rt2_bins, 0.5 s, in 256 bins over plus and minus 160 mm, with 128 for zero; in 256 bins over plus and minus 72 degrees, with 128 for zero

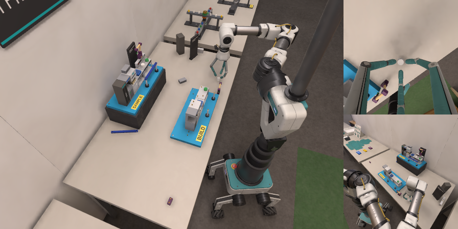R 183 -510 47, 0 0 -100, -99 10 0, 32, tips 0 -22 199, 19 12 199, -20 12 200. Base. Camera 524 585 1084, 0 -60 -80, -100 5 -3

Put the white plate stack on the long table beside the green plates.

0 129 128 128 128 128 128 208 128 128 128 128 128 128 128 128 128 128 128 128
